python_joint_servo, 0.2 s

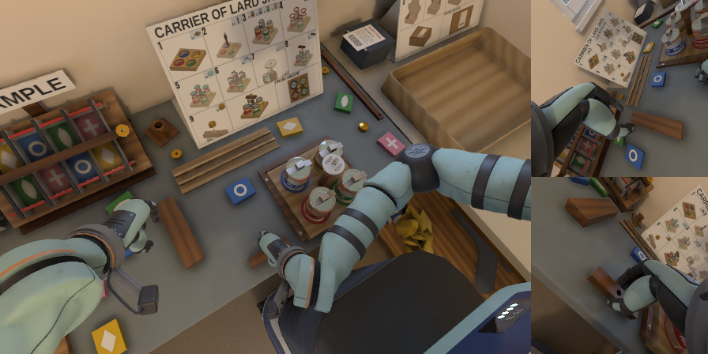R joints 61 1 -88 96 58 -120 146, 318 122 12, 0 0 -100, 100 3 0, 18, tips 13 26 103, 17 56 105, 3 57 105. L joints 74 100 -79 126 97 -41 22, 423 296 211, 0 0 -100, -82 58 0, 16, tips 13 -19 104, 13 -60 105, 6 -36 62. Torso joints 280. Base. Camera 255 210 656, 33 -25 -91, -51 -86 6
right.servo_j([1.064, 0.026, -1.535, 1.672, 1.016, -2.100, 2.541])
right.gripper.move(0.018)
right.move_thumb(0.013, 0.026, 0.103)
right.move_index(0.017, 0.056, 0.105)
right.move_middle(0.003, 0.057, 0.105)
left.servo_j([1.293, 1.743, -1.387, 2.202, 1.698, -0.708, 0.391])
left.gripper.move(0.016)
left.move_thumb(0.013, -0.019, 0.104)
left.move_index(0.013, -0.060, 0.105)
left.move_middle(0.006, -0.036, 0.062)
torso.move(0.280)
base.move(0.000, 0.000, 0.000)

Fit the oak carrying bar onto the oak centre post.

right.servo_j([1.064, 0.026, -1.533, 1.676, 1.019, -2.107, 2.543])
right.gripper.move(0.002)
right.move_thumb(0.018, 0.063, 0.081)
right.move_index(0.016, 0.029, 0.092)
right.move_middle(0.004, 0.042, 0.099)
left.move_thumb(0.013, -0.019, 0.105)
